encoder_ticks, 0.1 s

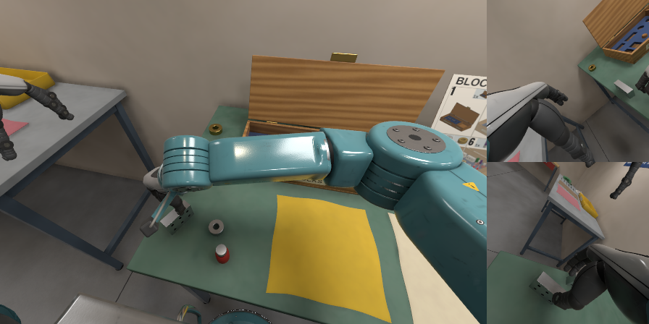R joints 91 -13 -93 93 -124 62 -131, 335 230 100, 0 0 -100, 43 90 0, 47, tips 15 16 124, 21 78 125, 4 78 125. L joints 11 64 47 127 79 -112 18, 344 451 267, 0 0 -100, -100 0 0, 96, tips 15 12 123, 21 -106 124, 4 -106 125. Torso joints 301. Base. Head 12 48. Camera 148 17 495, 66 14 -74, 21 -98 0
3082,1905,986,3109,642,2752,558,47,15,16,124,21,78,125,4,78,125,2179,2778,2588,3497,2947,776,2256,96,15,12,123,21,-106,124,4,-106,125,301,0,0,2048,2186,2593

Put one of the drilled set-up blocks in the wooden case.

3047,1906,989,3105,611,2760,549,47,15,16,124,21,78,125,4,78,125,2180,2779,2587,3496,2948,776,2256,96,15,12,123,21,-106,124,4,-106,125,300,0,0,2048,2186,2592
